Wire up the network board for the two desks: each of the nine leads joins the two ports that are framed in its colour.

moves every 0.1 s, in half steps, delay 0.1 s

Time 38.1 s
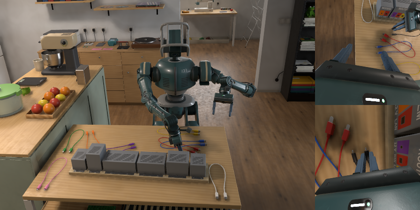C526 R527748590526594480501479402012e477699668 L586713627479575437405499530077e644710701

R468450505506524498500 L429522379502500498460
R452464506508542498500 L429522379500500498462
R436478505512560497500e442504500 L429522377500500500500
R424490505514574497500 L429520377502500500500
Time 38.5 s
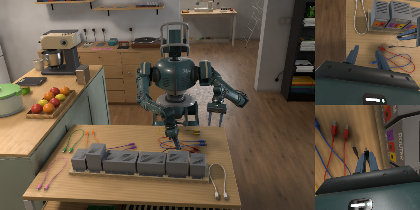C526 R519738591523595478478483404012e466699668 L571718601480577439405500532041e623713680

R416494504514582495500 L431520377
R414496506514586495500 L433522379500500500500
R420496505510580496500 L439522392500500500500
R428498503506574496500 L448522404500500500500
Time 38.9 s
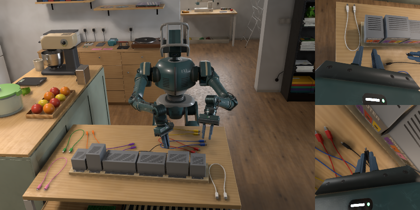C526 R501737592512596476426492433012e455701669 L555723576480578441405500532025e600706667

R428498503506574494500 L459526420500500500500
R424498503504580494500 L467534437
R426504501502576494500 L480540459
R436514493500564496500 L493542478
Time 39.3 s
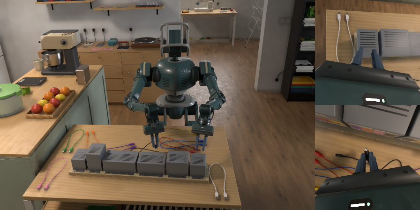C526 R485736593502596474402498482012e448704672 L546729561480579442406501533025e582697662

R453522486500546496500 L502538492
R471528481500528498500 L504526498
R485528481500514500500 L502516500
R495522484
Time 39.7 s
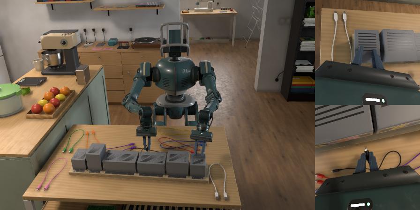C526 R476741590497596474401500512012e448705672 L546734560480578441406501533025e581698662

R498512490
R500506494
hold
hold
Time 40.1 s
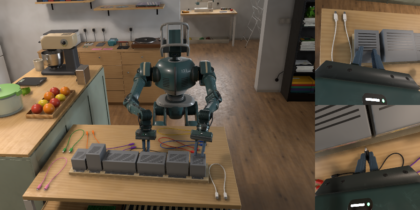C526 R476743588497596473401500513012e449705671 L546734560480578441406500533025e581698662

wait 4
R498504498
hold
hold
hold
